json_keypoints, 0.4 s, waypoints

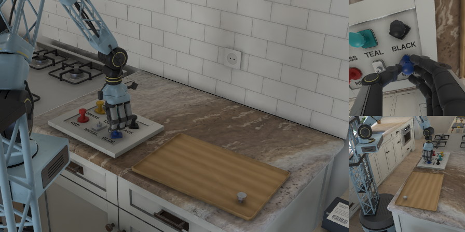R 670 -40 984, 0 -1 -100, -62 -79 1, 27, tips 0 -23 176, 30 15 177, 0 27 179, -30 16 177. Camera -864 -718 1913, 85 24 -47, 29 -96 2
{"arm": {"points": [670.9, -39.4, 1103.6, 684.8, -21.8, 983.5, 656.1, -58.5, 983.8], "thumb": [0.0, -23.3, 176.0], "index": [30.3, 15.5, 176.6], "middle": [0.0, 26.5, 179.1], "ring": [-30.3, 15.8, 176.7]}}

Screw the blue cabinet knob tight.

{"arm": {"points": [671.4, -41.2, 1103.4, 686.7, -40.7, 983.4, 655.1, -42.9, 983.5], "thumb": [0.0, -13.2, 172.6], "index": [30.3, 15.9, 176.1], "middle": [0.0, 15.4, 176.2], "ring": [-30.3, 16.6, 176.8]}}
